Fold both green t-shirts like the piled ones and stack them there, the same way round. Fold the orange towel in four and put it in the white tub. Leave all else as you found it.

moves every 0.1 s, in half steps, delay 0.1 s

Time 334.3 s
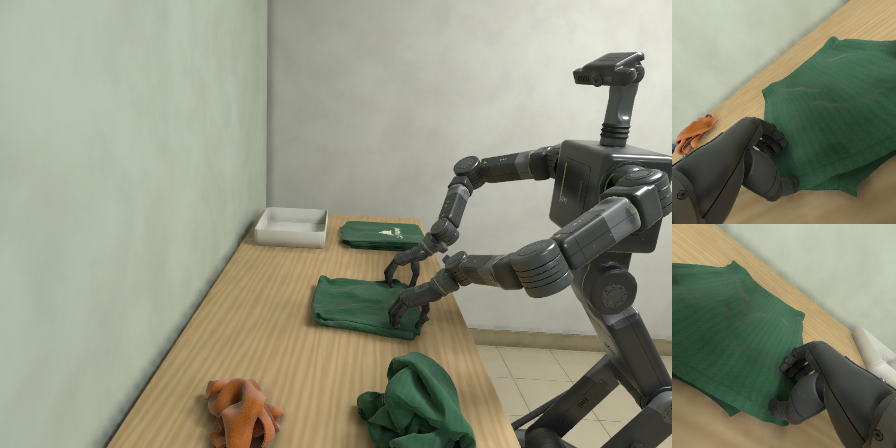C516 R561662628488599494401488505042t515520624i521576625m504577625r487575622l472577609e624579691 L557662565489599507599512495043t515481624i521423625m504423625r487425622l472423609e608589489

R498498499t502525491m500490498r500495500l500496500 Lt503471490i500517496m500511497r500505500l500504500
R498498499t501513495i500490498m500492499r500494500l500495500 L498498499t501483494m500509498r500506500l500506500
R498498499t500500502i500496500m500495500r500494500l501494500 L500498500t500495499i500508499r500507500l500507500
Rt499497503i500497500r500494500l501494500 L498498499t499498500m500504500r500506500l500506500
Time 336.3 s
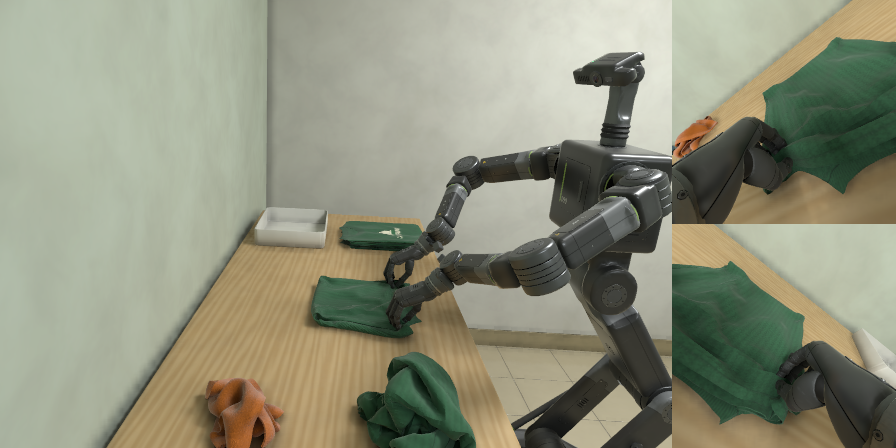C516 R557661628488599494401488505000t518547620i523559625m505557624r487554621l472557609e623579690 L553661565488599507599512495003t517456621i520437625m504439625r487442622l473440610e608588490

Ri496480492r500499500l500499500 Lm500511496r500502500l500501500
Rm500491496l500498500
Rt503524486 Li500522492
Ri498480491 Lt503473486l500501500
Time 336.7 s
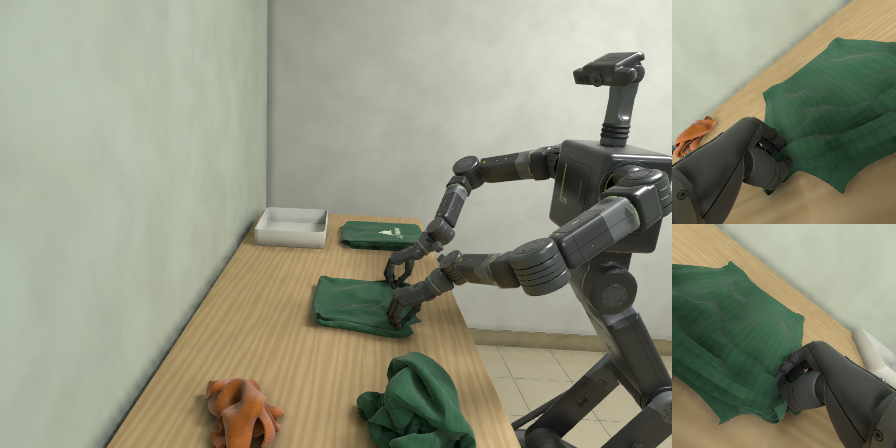C516 R557661628488599494401488505000t515548620i522558625m504556624r487553621l472556609e623579690 L553661565488599507599512495003t517456621i519437625m504439625r487443622l472441610e608588490

Rt505524486r500499500 Lt503473485
Li501522491m501511495r500501499
Rt506524486 Lt503472484i501523491r500502499l500501500
hold
hold
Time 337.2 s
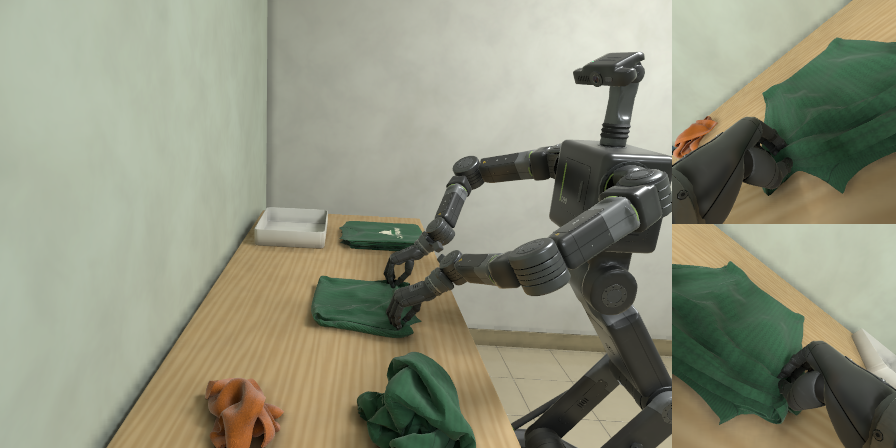C516 R557661628488599494401488505000t514549620i518558625m503556624r487552621l472554609e623579690 L553661565488599508599512494003t516456621i518437626m504439625r487444622l472443610e608588490

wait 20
R500488500 L501490498
R498478499 L499478497e494484498
R496470499 L496470499e492480497
R496470499 L494468500e494482498
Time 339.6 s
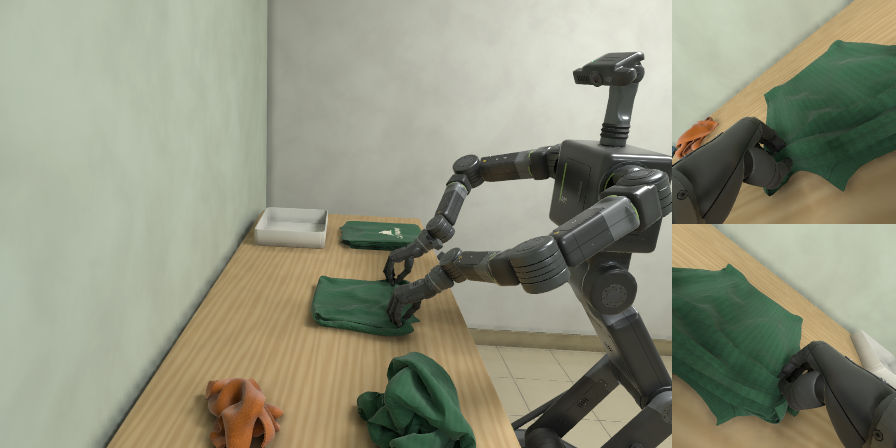C516 R557659628488599494401488505000t514549620i518558625m503556624r487552621l472554609e623577690 L553659565488599507599512495003t516456621i518437626m504439625r487444622l472443609e607587489

R490468499 L489468500e494484498
R484462498 L483462500e492480499
R481462500 L481462500e491478501
R478460501 L481460500e491478501
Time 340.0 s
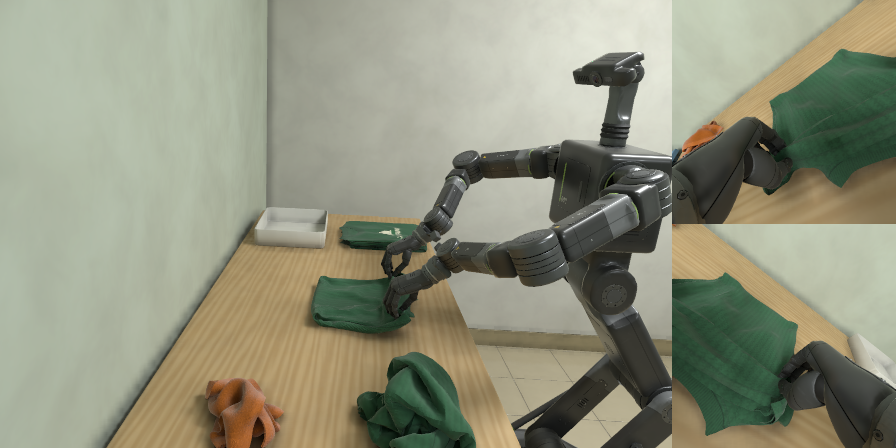C516 R554652628488599494401488505000t514549620i518558625m503556624r487552621l472554609e622574691 L550652565489599507599512495003t516456621i518437626m504439625r487444622l472443609e606583489

R480462502 L480462502e491476501
R481464500 L481464500
R481462500e492474497 L480462502
R483464500e492474497 L481464500
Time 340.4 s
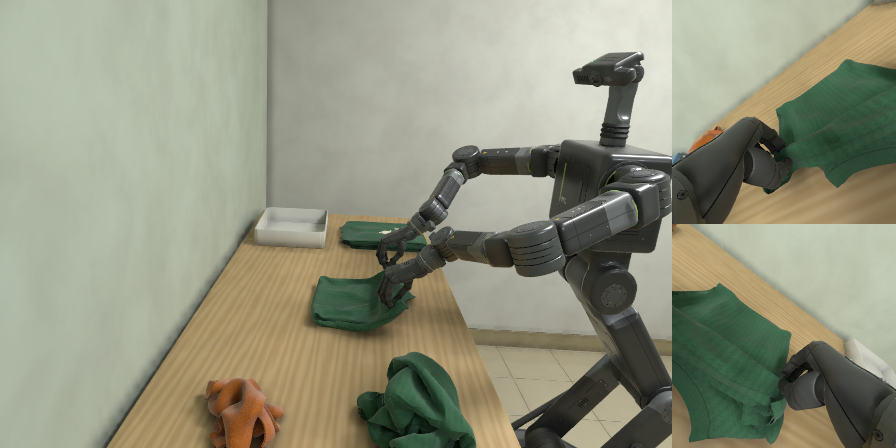C516 R550644628488599494401488505000t514549620i518558625m503556624r487552621l472554609e621569691 L546645566489599507599512495003t516456621i518437626m504439625r487444622l472443609e604578489

R489476500 L489476500
R496490499
L503496499
hold
hold
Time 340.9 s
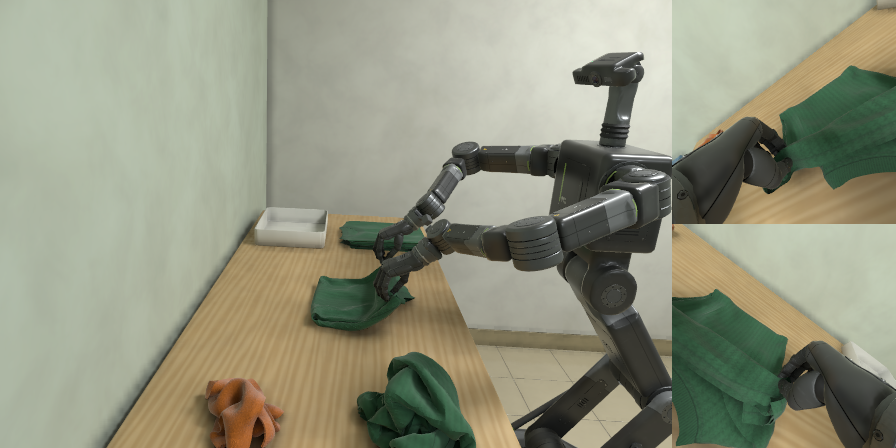C516 R547641628488599494401488505000t514549620i518558625m503556624r487552621l472554609e620566691 L543641566489599507599512495003t516456621i518437626m504439625r487444622l472443609e603576490

hold
hold
R503500499
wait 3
L511512498
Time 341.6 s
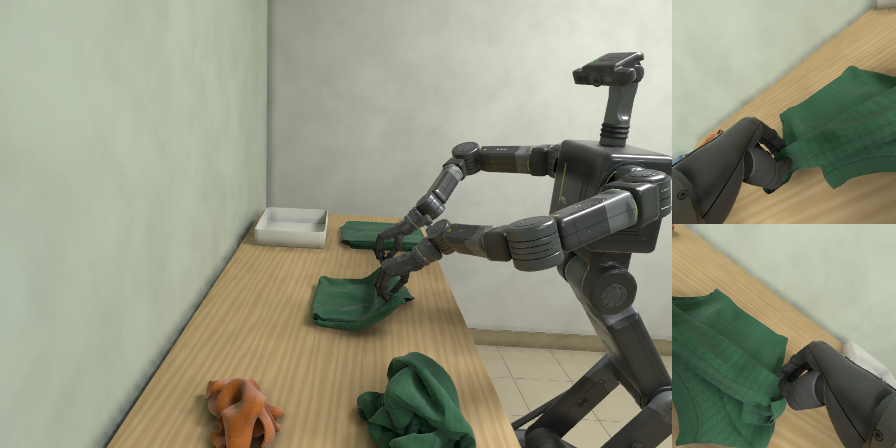C516 R547641628488599494401488505000t514549620i518558625m503556624r487552621l472554609e620566690 L543641566489599507599512495003t516456621i518437626m504439625r487444622l472443609e603576489

L520524497
L527532497
L526530498
L526530498
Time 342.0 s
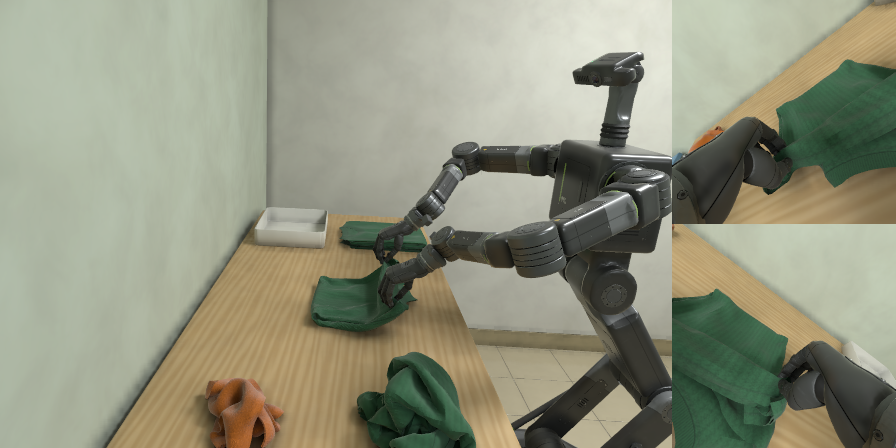C516 R547641628488599494401488505000t514549620i518558625m503556624r487552621l472554609e620566690 L547646565489599507599512495003t516456621i518437626m504439625r487444622l472443609e604578489

L527530497
L525530496
L524530498e506516500
L522524497e504510501
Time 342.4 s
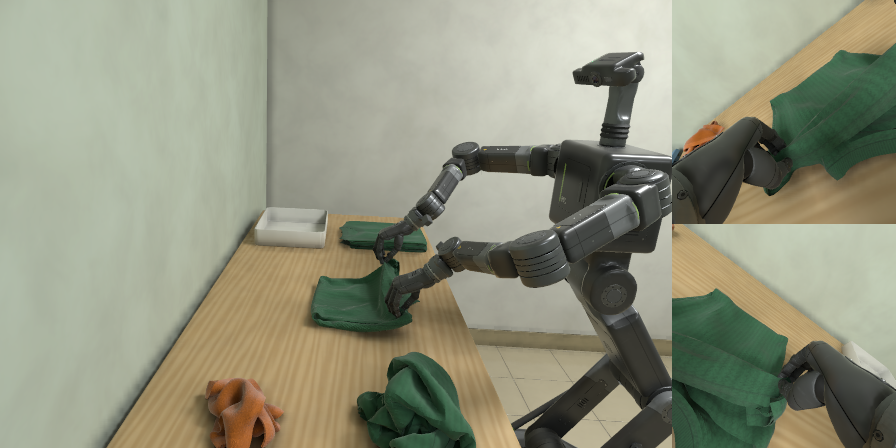C516 R547641628488599494401488505000t514549620i518558625m503556624r487552621l472554609e620566690 L552653565488599507599512495003t516456621i518437626m504439625r487444622l472443609e606583488

L522518499
L520514498
L520512498
L520514498
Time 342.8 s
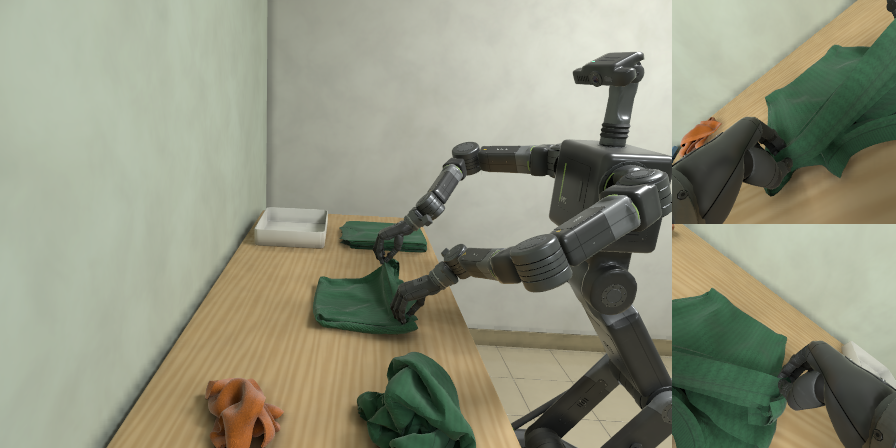C516 R547641628488599494401488505000t514549620i518558625m503556624r487552621l472554609e620566690 L556657565488599507599512494003t516456621i518437626m504439625r487444622l472443609e607585488

L520514498t503475487i502521492m501511496
L513508498t502481492i502517494m501509497
L508500496t501484493i501516495m501508497
L507498498t500490496i500512496m500506497r500499500l500499500
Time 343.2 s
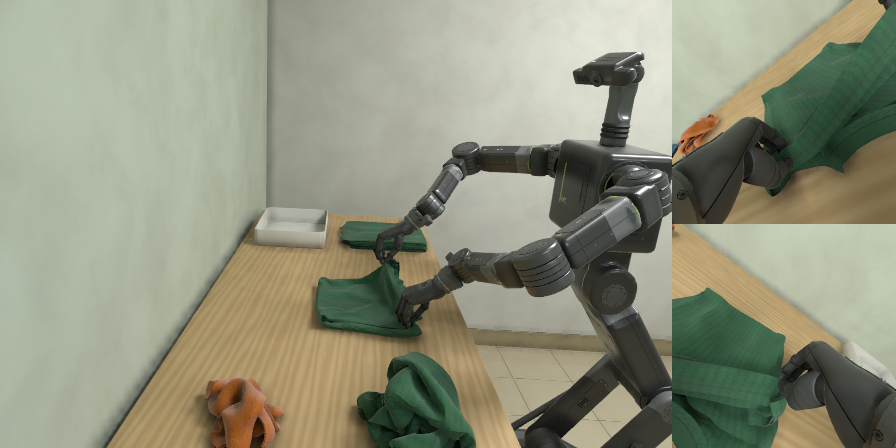C516 R547641628488599494401488505000t514549620i518558625m503556624r487552621l472554609e620566690 L559660565488599507599512495003t517456622i521437626m504439626r487444622l472443609e609587487

Lt498502500i500507498m500502498r500496500l500496500
L506498500t498514502i501498499m500496499r500491500l500491500
Lt497511502i500501500m500499500r500495500l500494500
L505498498t498515501i500494500m500493500r500492500l501492500
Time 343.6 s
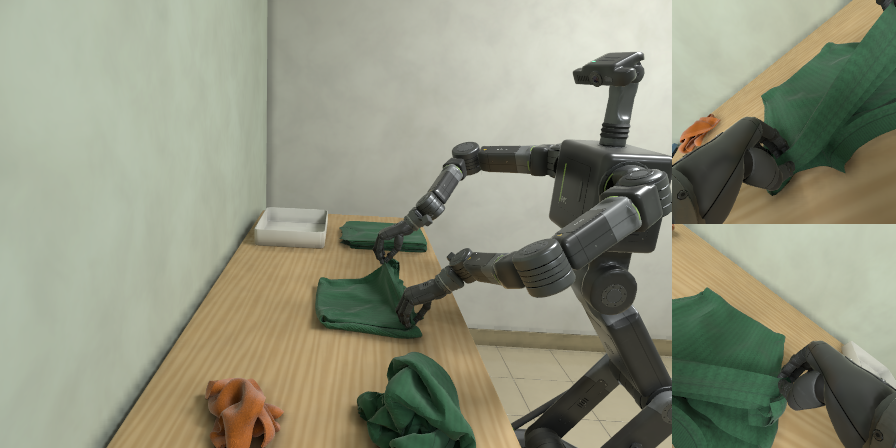C516 R547641628488599494401488505000t514549620i518558625m503556624r487552621l472554609e620566690 L560659565489599507599512495012t516465623i521437625m504438625r487439622l472437610e609588487

L505498498t499507501i500497500m500497500r500497500l500496500
L506498500t500508500i500492499m500493500r500492500l500492500
L506498500t500501500i500498500m500498500r500497500l500497500
L506496500t500505500i500494500m500494500r500493500l500493500
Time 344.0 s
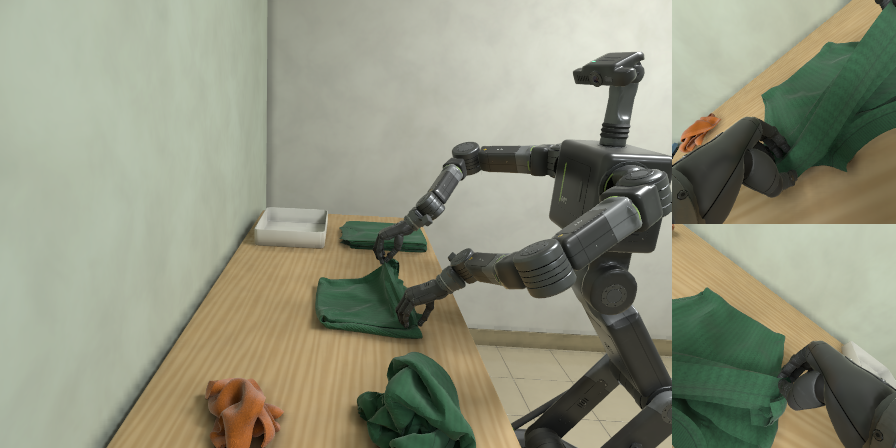C516 R547641628488599494401488505000t514549620i518558625m503556624r487552621l472554609e620566690 L561660565488599507599512495029t515475624i521432625m504432625r487432622l472430610e609588487

R501496498 L506494500t500502500i500498500m500497500r500497500l500497500
R497490497 L507478498t500507500i500493500m500492500r500492500l500492500
R491482497 L508460496t500502500i500498500m500498500r500498500l500498500
R487476495 L506452496t500506500i500494500m500494500r500494500l500494500e494470487
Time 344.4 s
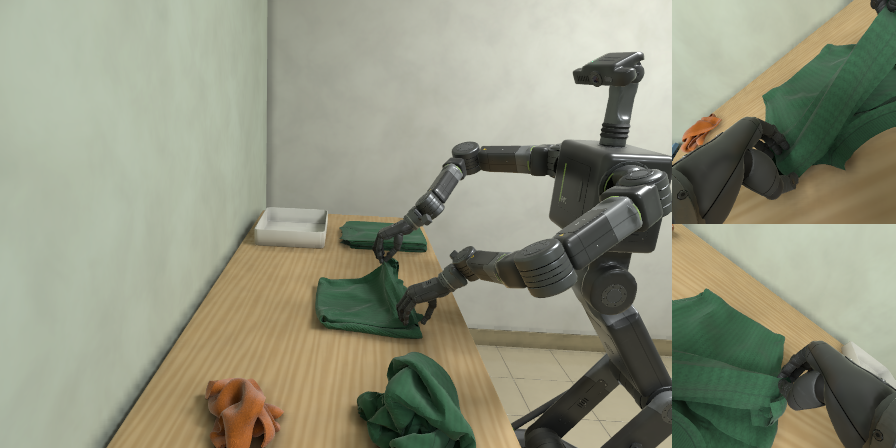C516 R547641628488599494401488505000t514549620i518558625m503556624r487552621l472554609e620566690 L562658565489599507599512495036t515479624i521428625m504428625r487427622l472425610e609587486

R487476495 L506452496t500502500i500498500m500499500r500499500l500499499
R486478497 L508452496t500505500i500495500m500495500r500495500l500495500
R486480497 L508454496m500497500
R492484497 L506470496
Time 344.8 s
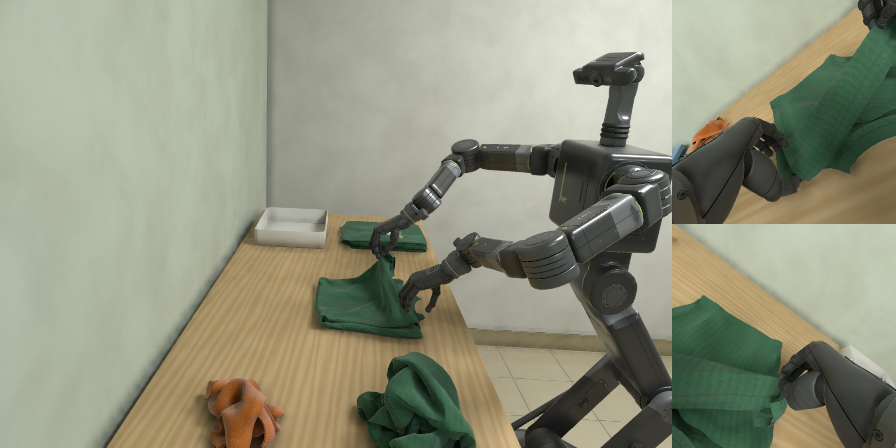C516 R543636627488599494401488505000t514549620i518558625m503556624r487552621l472554609e619564689 L563647564488599508599512495047t515484624i521422625m504422625r487422622l472419609e608582484

L503488497
hold
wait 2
L502498501
L499500502t500502500i500498500m500498500r501499500l500499500
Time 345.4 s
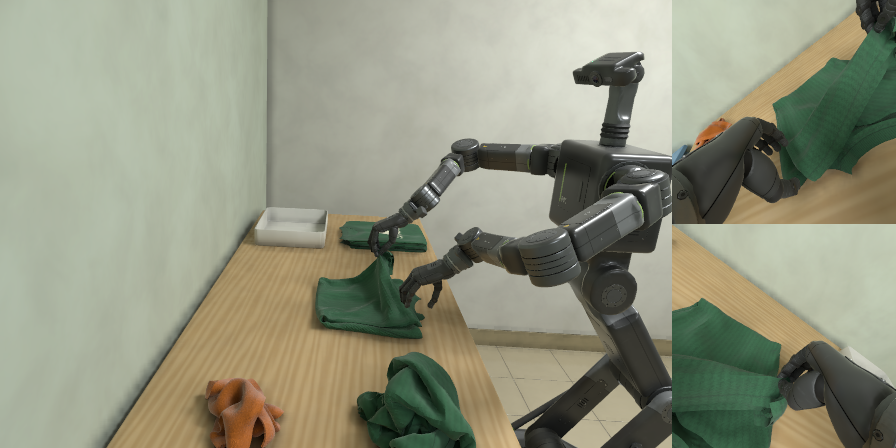C516 R543635627488599494401488505000t514549620i518558625m503556624r487552621l472554609e618563689 L563645563489599507599512495050t515486624i521421625m504420625r487420622l472418610e608580483

L485506505501502498500
L469512510499506496500m500498500r500498500l500498500
L459516513500508494500t501502500i500498500m500498500r500497500
L459518515500508494500t501503500i500498500m500498500l500498500e485494524
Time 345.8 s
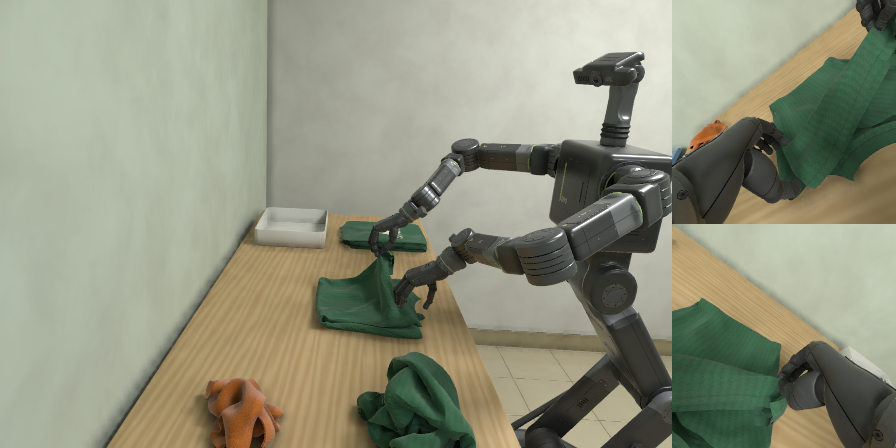C516 R543635627488599494401488505000t514549620i518558625m503556624r487552621l472554609e618563689 L559647565491599507599510492054t514487624i521419625m504419625r488419622l472416610e608580484

L461518514499508496500i500497500m500497500r500497500l500498500e484494526
R503498499 L464516513499508496500
L478518507t500501500
L493518502
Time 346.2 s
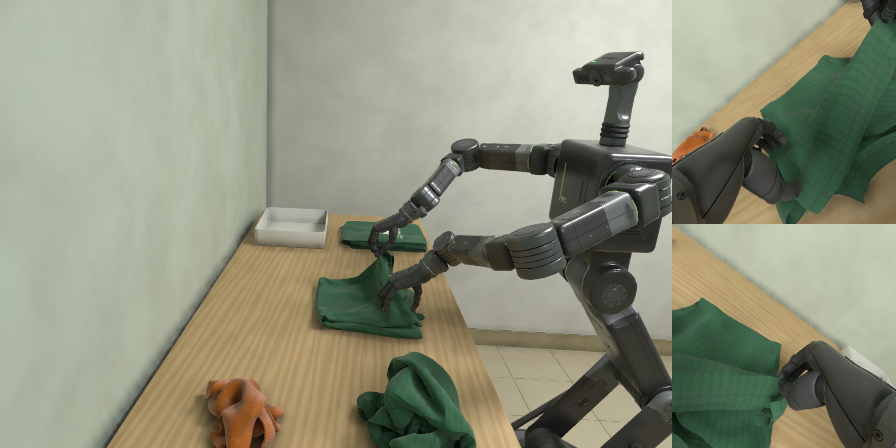C516 R543635627488599494401488505000t514549620i518558625m503556624r487552621l472554609e618563689 L551651568496600508599505486059t515490624i521416625m504416625r488415622l472414610e605580489

L503520499
L503518499
L502520501
L501520503
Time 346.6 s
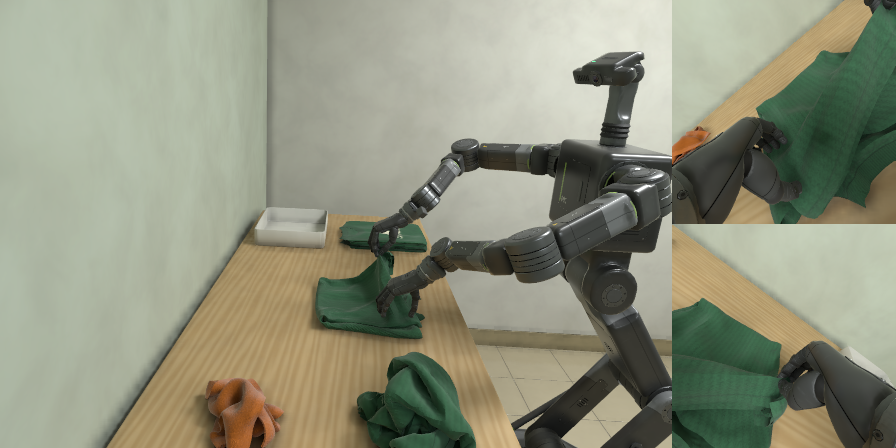C516 R543635627488599494401488505000t514549620i518558625m503556624r487552621l472554609e618563689 L550655568496600508599505486060t515490624i521416625m504416625r488415622l472414610e605582491

L502518501
L502516501
L503510499
hold
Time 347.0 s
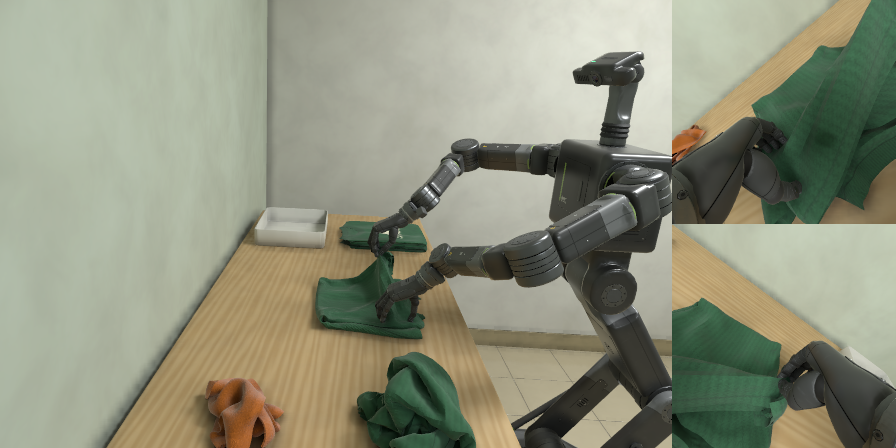C516 R543635627488599494401488505000t514549620i518558625m503556624r487552621l472554609e618563689 L550660569496600508599505486060t515490624i521416625m504416625r488415622l472414610e605585492

L501498498t500501500
Lt500498500i500503500m500503500r500503500l500501500
Lt500494500m500501500r500506500l500506500
Lt500485499i500507500m500503500
Lt501477497i500511499m500506499r500505500l500505499
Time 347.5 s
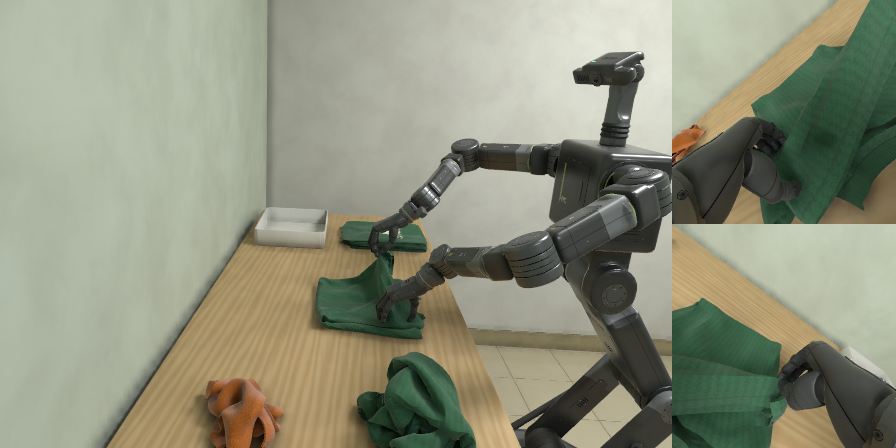C516 R543635627488599494401488505000t514549620i518558625m503556624r487552621l472554609e618563689 L550660569496600508599505486055t516487624i521418625m504417625r488419622l472417610e605585492

Lt501477496i500513499m500508499r500504500l500504499
L500498500t501485497i500511499m500509499r500506500l500506500
Lt500495499r500507500l500506500
Lt499504501i500501500m500503500r500504500l500503500
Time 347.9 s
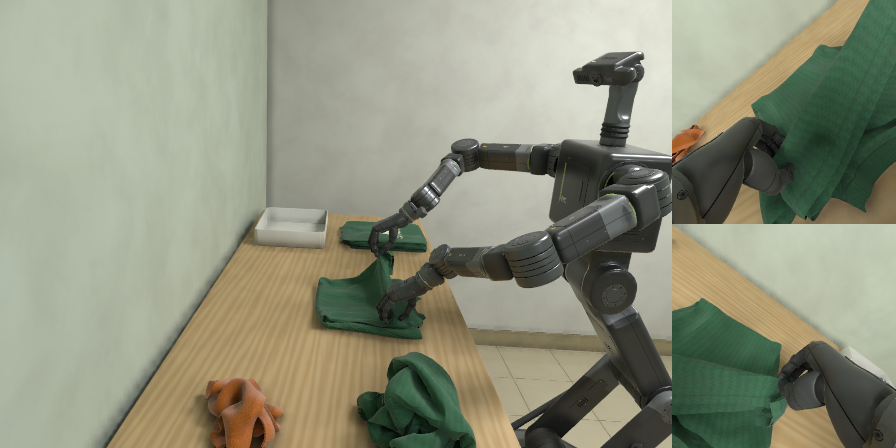C516 R543635627488599494401488505000t514549620i518558625m503556624r487552621l472554609e618563689 L550660569496600508599505486020t517464621i521432624m504426624r488425622l472424609e605585492

Lt499512503i500495501m500499501r500499500l500499500
Lt499516503i500492501m500497501r500496500l500496500
Lt499514502
hold
